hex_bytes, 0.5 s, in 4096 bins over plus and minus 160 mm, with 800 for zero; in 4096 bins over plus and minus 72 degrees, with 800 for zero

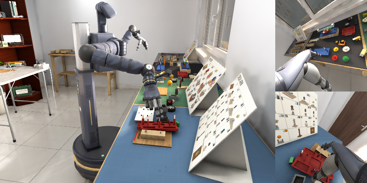R 97 384 792, 18 97 -16, -2 -16 -99, 96, tips 15 -11 123, 24 105 125, 6 105 125, -10 40 66, -21 39 60. L 47 220 1923, 0 100 0, -87 0 -50, 96, tips 15 12 123, 21 -106 124, 4 -106 125, -13 -107 122, -28 -104 102. Base. Camera 1216, 0 33 94, 100 0 0

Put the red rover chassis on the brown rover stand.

7FE8069C580C7F5801011800800800800800800800800800800800800800800800800800800800800800000800800800800800800800800800800800800800800800800800800
